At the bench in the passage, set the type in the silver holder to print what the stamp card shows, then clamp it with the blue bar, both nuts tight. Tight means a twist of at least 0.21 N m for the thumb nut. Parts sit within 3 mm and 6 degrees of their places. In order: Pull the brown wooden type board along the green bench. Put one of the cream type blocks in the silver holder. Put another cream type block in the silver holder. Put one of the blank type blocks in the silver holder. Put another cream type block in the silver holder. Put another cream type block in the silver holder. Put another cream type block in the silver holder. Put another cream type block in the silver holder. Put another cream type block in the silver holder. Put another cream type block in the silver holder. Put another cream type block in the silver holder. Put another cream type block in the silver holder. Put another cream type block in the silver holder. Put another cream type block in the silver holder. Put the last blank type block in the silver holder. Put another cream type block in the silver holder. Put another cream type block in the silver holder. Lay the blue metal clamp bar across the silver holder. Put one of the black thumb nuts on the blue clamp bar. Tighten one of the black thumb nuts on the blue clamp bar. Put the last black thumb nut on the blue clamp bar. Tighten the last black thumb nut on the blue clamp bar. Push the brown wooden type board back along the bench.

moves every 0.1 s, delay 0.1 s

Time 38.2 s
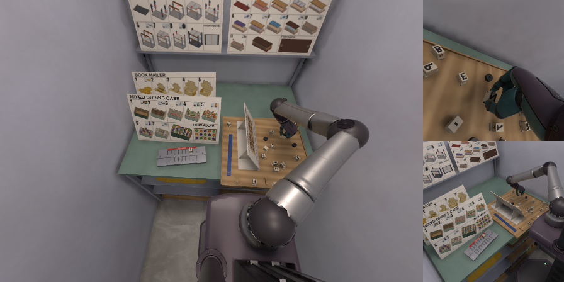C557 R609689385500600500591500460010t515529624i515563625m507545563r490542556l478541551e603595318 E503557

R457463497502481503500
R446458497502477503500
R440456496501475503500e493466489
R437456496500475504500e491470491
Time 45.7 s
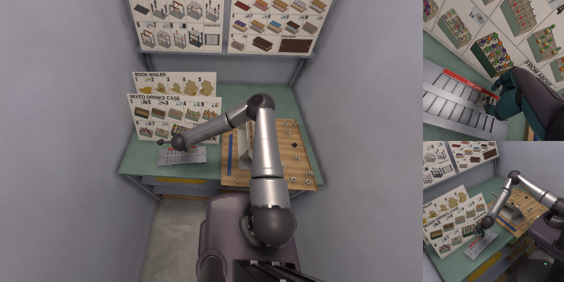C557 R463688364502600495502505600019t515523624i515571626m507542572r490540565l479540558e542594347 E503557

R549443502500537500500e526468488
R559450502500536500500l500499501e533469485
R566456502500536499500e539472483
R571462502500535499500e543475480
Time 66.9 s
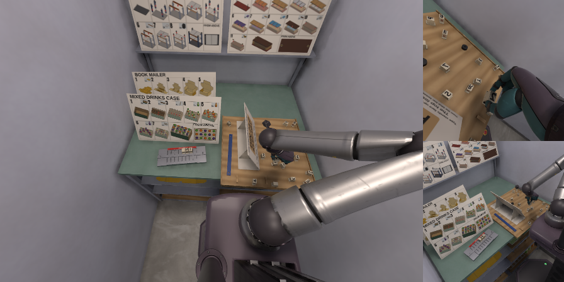C557 R577665335499600500599501511010t515529624i516563625m506545563r490543555l478542551e607563286 E503557

R438457503500482502500e477477506
R433464505500481502500e477483519
R430471507499480501500t503517495i501485495e474488530
R427481509499479501500e470493542
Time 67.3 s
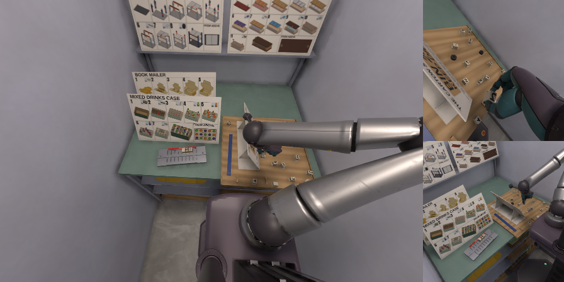C557 R556651336498600500595502533010t515529624i516563625m506545563r490543555l478542551e598554287 E503557

R426491512500478501500e465498551
R426502515500476501500e460505557
R427511517500475500500e456510560
R430520518500475500500e454518560
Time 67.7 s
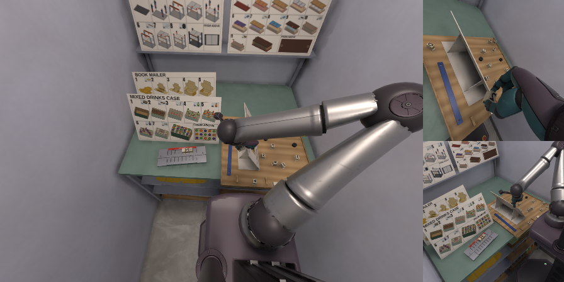C557 R530648340498600499582502557010t516530624i515563625m506545563r490543555l478542551e586552303 E503557

R432526518500475500500e453523557
R434530518499476501500e454528553
R435532519499476501500e455531547
R436534519499477502500e456534542
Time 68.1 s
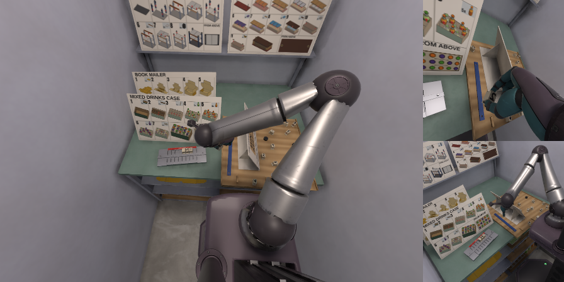C557 R506657347499600497562503579010t516530624i515563625m506545563r490543555l478542551e570559323 E503557

R436535519498477502500e457536536
R437535519498477501500e460536532
R437535519497477501500
R438535519497477501500
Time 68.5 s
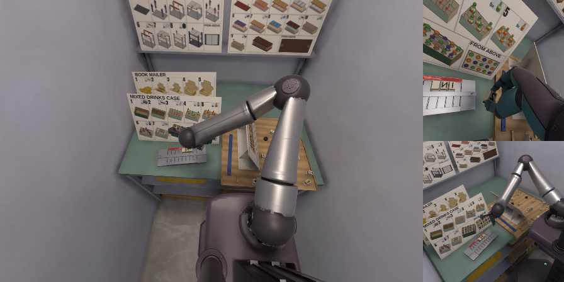C557 R483670353500600494537506593010t516530624i515563625m506545563r490543555l478542551e554571337 E503557

R439534519497478501500
R445531517497479501500e466533514
R451528515497481501500e471532511
R461524512498484501500e478527508
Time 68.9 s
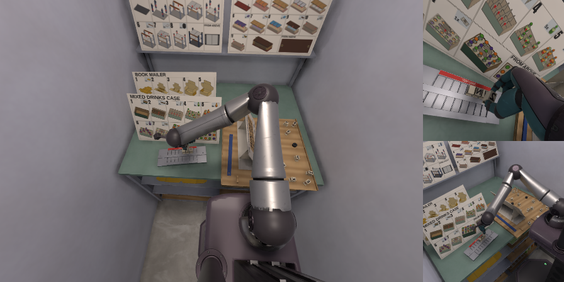C557 R462682359502599489511511599010t516530624i515563625m506545563r490543555l478542551e540583344 E503557

R470519510499488501500t501517495e483523506
R480514507499491501500e487514503
R489509505499494501500e493510502
R495504502e497505501
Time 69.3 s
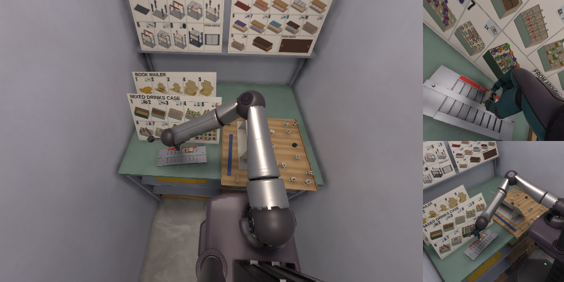C557 R452689362503599487496513599009t516530624i515563625m506545563r490543555l478542551e532591346 E503557

hold
hold
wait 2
Rt500517495i503484495
R502499499
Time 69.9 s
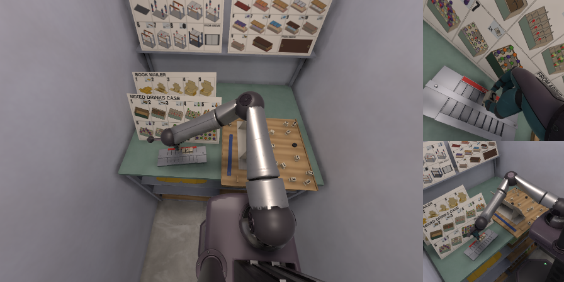C557 R451689363503599487495513599009t516530624i515563625m506545563r490543555l478542551e532593346 E503557

hold
hold
hold
R501506499501500501500
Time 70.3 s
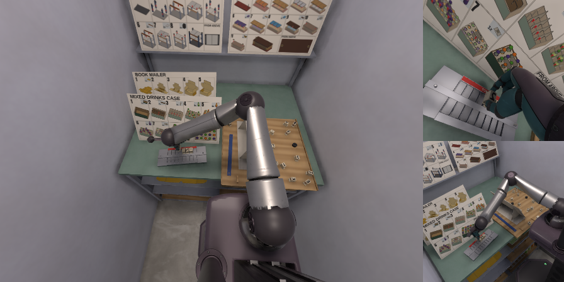C557 R451689363503599487495513599009t515530624i516564625m506545563r490543555l478542551e532593346 E503557

R502513498501499502500
R502517498
R502515499
R501511499
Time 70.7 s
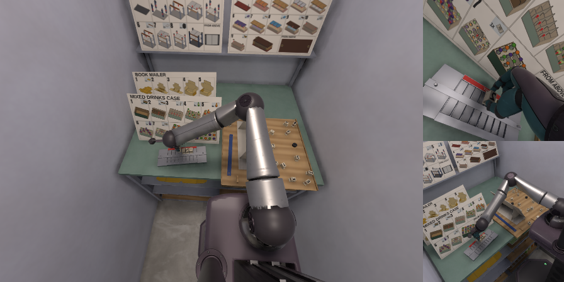C557 R451693363502599487494513599009t515530624i516564625m506545563r490543555l478542551e532594347 E503557

R500508499
R501506499
R501504499
R501503500
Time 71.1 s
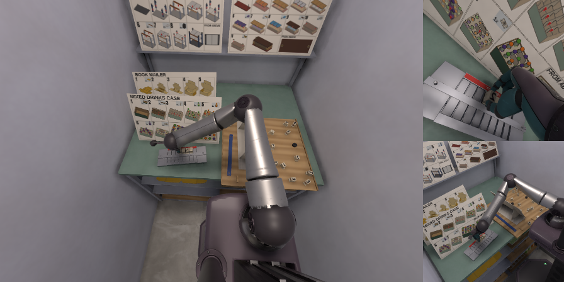C557 R451697363501599487494513599009t515530624i516564625m506545563r490543555l478542551e531597347 E503557

R501501501501500500500
R501501500503500500500
R501501498506500501500
R501502497509500501500t503517495
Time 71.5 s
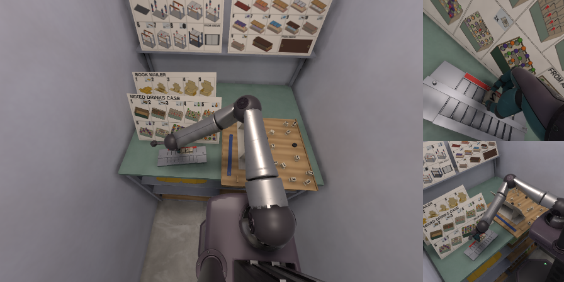C557 R451698363501599488494512599009t515530624i516563625m506545563r490543555l478542551e530597347 E503557

R501502496510500501500
R501502496509500501500
R501501497
hold
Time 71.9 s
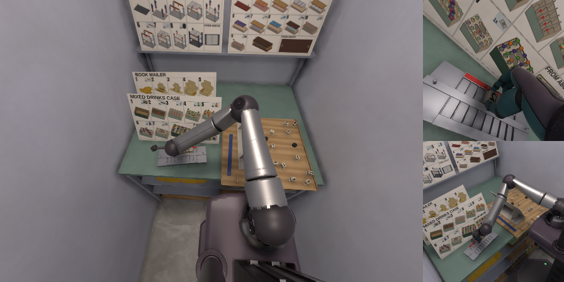C557 R451699363500600499493501600010t515530624i516563625m506545563r490543555l478542551e528597347 E503557

R501499498501500500500
hold
hold
hold
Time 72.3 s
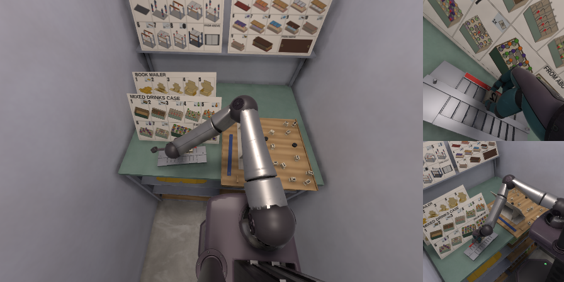C557 R451699362500600501494499600009t516530624i516563625m506545563r490543555l478542551e527597347 E503557

Rt501509498i501492498
Rt500499500i500499500
Rt500498500i500502500
Rt500497500i500503500
hold
Rt500499500i500501500
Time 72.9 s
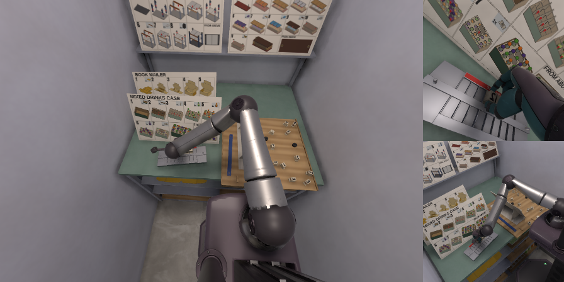C557 R451699362500600501494499600013t515527624i516566625m506545563r490543555l478542551e527597347 E503557

R501497499m500499505r500499502l500499501
R501491499t500499500i500501500m500499506r500498506l501498505
R502480499500501500500t499500500i499500500m500500506r500498504l501499504e507490499
R505466500500502500500i499500500m500500503r500498507l501498504e511481497
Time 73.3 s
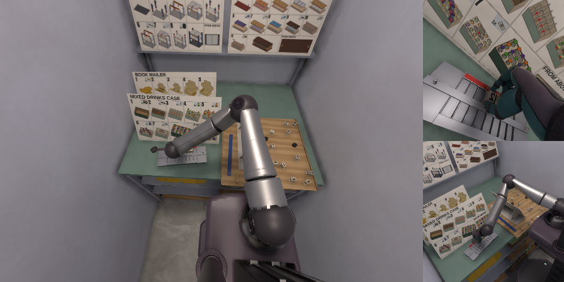C557 R451697362500600501494499600015t515526624i516567625m506544568r490542559l478540554e527596346 E503557

R515454500501504500500i499500500m500500502l500499504e520471495
R530447501501506500500m500500502r500499505l500499504
R545446501501507500500m500500502
R556448501501507501500m500500502
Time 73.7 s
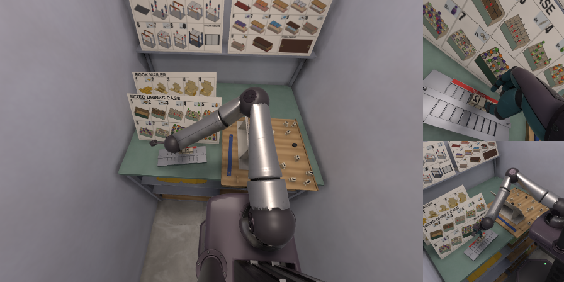C557 R457682363500600502499498600015t515526624i515568625m506544571r490540565l478539559e534587345 E503557

R562452501501507501500m500500502e558457476
R566456500502507501500t501500500m500500502e561461471
R568460500501506500500m500500502e561464465
R570464500501506500500e561465458
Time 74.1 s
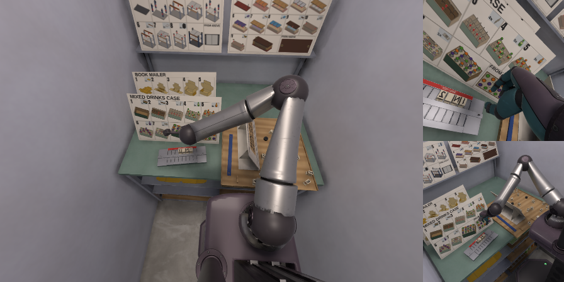C557 R478665364499600504507496600015t515526624i515568625m507543573r490540566l478539559e553572337 E503557

R571467499501506500500e559467451
R573471498501507501500e558471445
R574474497500507501500e555475440
R576479496500507501500e552480435
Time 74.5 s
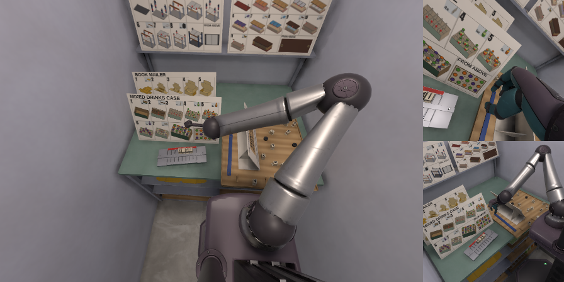C557 R503654364498600506515495599015t515526624i515568625m507543574r490540566l478539559e575560321 E503557

R576485494500507501500e548485432
R577491492500507501500e543491431
R577497489499507502500e539497432
R577504487498508503500e535503434
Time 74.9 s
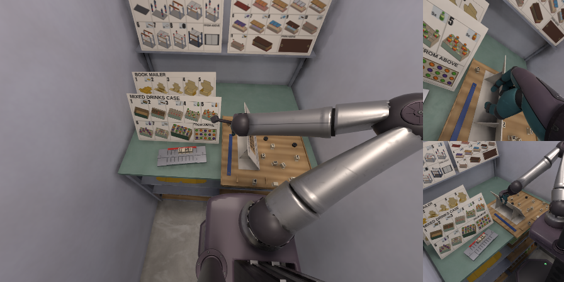C557 R530649363497600506523495597015t515526624i515568625m507543574r490540566l478539559e592554298 E503557

R576511485498508503500e531508438
R575517483499507503500e527513441
R573522481499507503500e523516445
R571526479499506503500e520518448
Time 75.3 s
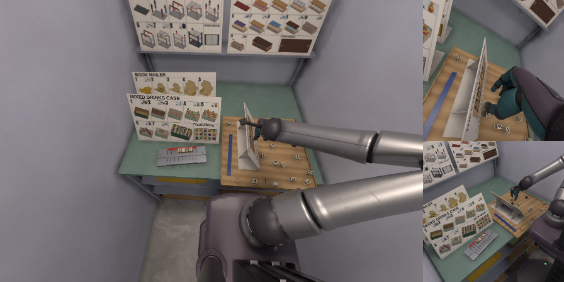C557 R556653358494600504532498595015t515526624i515568625m507543574r490540566l478539559e604556276 E503557

R569529478499506503500e517520451
R568530477499505502500e514521454
R567531476500505502500
R567531475500504502500
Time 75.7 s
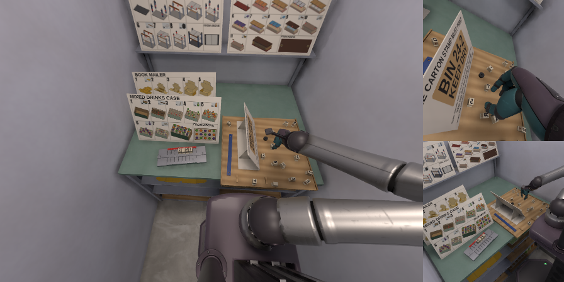C557 R581663351490599503538501592015t515526624i515568625m507543574r490540566l478539559e610563258 E503557

R567531475501504503500e505516466
R567531474501503502500e503513473
R566531474501503502500e502510481
R565531474501503502500
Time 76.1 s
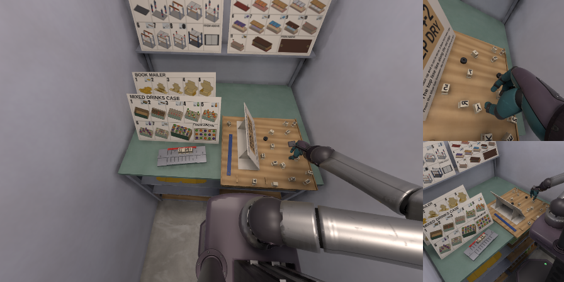C557 R604675342487599504542502591015t515526624i515568625m507543574r490540566l478539559e612568246 E503557

R562529475502503502500
R557526478502503501500
R549521481502503500500
R540517484
